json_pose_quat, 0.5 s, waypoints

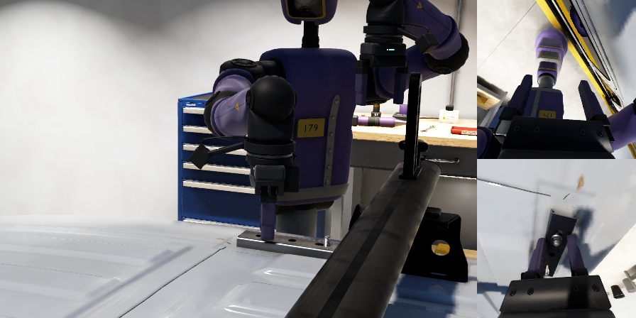R 465 -313 1031, 1 -1 -100, -91 41 -1, 30. L 327 -30 1191, 0 0 -100, 0 -100 0, 68. Camera 1215 -697 1295, -89 40 -20, 41 91 2
{"right": {"position": [0.465, -0.313, 1.031], "rotation": [0.000, -0.541, 0.841, -0.004], "gripper": 0.030}, "left": {"position": [0.327, -0.030, 1.191], "rotation": [0.001, -1.000, -0.001, 0.001], "gripper": 0.068}}

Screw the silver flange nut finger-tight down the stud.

{"right": {"position": [0.464, -0.313, 1.048], "rotation": [0.000, -0.541, 0.841, -0.003], "gripper": 0.039}}
